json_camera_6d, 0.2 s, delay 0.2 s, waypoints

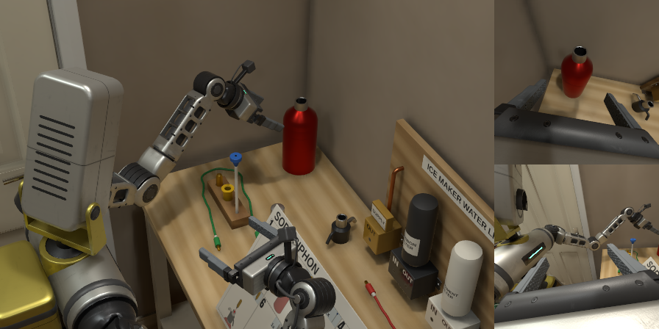R -30 136 1507, -67 -41 61, 74 -44 52, 110. L 53 -131 2096, 69 27 68, 41 63 -66, 110. Base. Camera 1450, -1 -77 -64
{"right": {"position": [-0.030, 0.136, 1.507], "rotation": [-0.055, -0.800, -0.598, 0.738, -0.436, 0.516], "gripper": 0.110}, "left": {"position": [0.053, -0.131, 2.096], "rotation": [0.600, -0.733, -0.321, 0.412, 0.626, -0.662], "gripper": 0.110}, "base": [0.000, 0.000, 0.000]}

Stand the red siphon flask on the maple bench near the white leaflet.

{"right": {"position": [-0.030, 0.137, 1.507], "rotation": [-0.055, -0.799, -0.598, 0.738, -0.436, 0.515], "gripper": 0.110}, "left": {"position": [0.070, -0.082, 2.146], "rotation": [0.213, -0.823, -0.527, 0.481, 0.558, -0.677], "gripper": 0.110}, "base": [0.000, 0.000, 0.000]}
